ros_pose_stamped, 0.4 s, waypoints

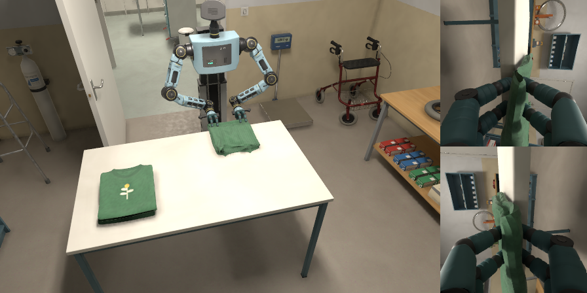R 364 -85 4, 99 0 -17, -17 0 -99, 3, tips 18 -11 128, 19 8 128, -19 9 128, -19 -10 128. L 364 113 3, 98 0 -17, 17 0 98, 2, tips 19 12 129, 19 -7 127, -19 -10 129, -19 10 128. Base. Camera 2047 -419 1215, -76 17 -63, 23 97 -2
right_pose: {position: {x: 0.3639, y: -0.0847, z: 0.0037}, orientation: {x: -0.541, y: 0.541, z: -0.456, w: 0.455}}
right_gripper: {position: 0.0033}
right_thumb: {thumb_x: 0.0182, thumb_y: -0.0110, thumb_z: 0.1283}
right_index: {index_x: 0.0186, index_y: 0.0085, index_z: 0.1280}
right_middle: {middle_x: -0.0186, middle_y: 0.0087, middle_z: 0.1277}
right_ring: {ring_x: -0.0186, ring_y: -0.0098, ring_z: 0.1281}
left_pose: {position: {x: 0.3635, y: 0.1129, z: 0.0028}, orientation: {x: 0.543, y: 0.541, z: 0.454, w: 0.455}}
left_gripper: {position: 0.0023}
left_thumb: {thumb_x: 0.0191, thumb_y: 0.0117, thumb_z: 0.1285}
left_index: {index_x: 0.0186, index_y: -0.0068, index_z: 0.1274}
left_middle: {middle_x: -0.0186, middle_y: -0.0100, middle_z: 0.1289}
left_ring: {ring_x: -0.0186, ring_y: 0.0101, ring_z: 0.1285}
base: {forward: 0.0000, left: 0.0000, turn_left: 0.000}

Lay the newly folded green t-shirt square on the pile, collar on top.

right_pose: {position: {x: 0.3646, y: -0.0850, z: 0.0088}, orientation: {x: -0.547, y: 0.548, z: -0.447, w: 0.448}}
right_gripper: {position: 0.0000}
right_thumb: {thumb_x: 0.0182, thumb_y: 0.0078, thumb_z: 0.1190}
right_index: {index_x: 0.0186, index_y: -0.0181, index_z: 0.1115}
right_middle: {middle_x: -0.0186, middle_y: -0.0182, middle_z: 0.1107}
right_ring: {ring_x: -0.0186, ring_y: 0.0176, ring_z: 0.1109}
left_pose: {position: {x: 0.3644, y: 0.1131, z: 0.0074}, orientation: {x: 0.550, y: 0.547, z: 0.446, w: 0.446}}
left_gripper: {position: 0.0000}
left_thumb: {thumb_x: 0.0190, thumb_y: -0.0071, thumb_z: 0.1185}
left_index: {index_x: 0.0186, index_y: 0.0190, index_z: 0.1105}
left_middle: {middle_x: -0.0186, middle_y: 0.0199, middle_z: 0.1097}
left_ring: {ring_x: -0.0186, ring_y: -0.0197, ring_z: 0.1094}
base: {forward: 0.0003, left: 0.0000, turn_left: 0.000}
